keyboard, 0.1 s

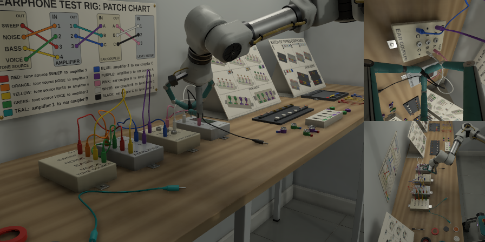R 16 236 1005, -13 83 55, -20 -56 80, 10, tips 0 -15 165, 7 3 165, -9 4 166. Base. Camera 318, 0 25 97, 100 0 0

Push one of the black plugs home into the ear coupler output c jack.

> a1 f7 w1 x10
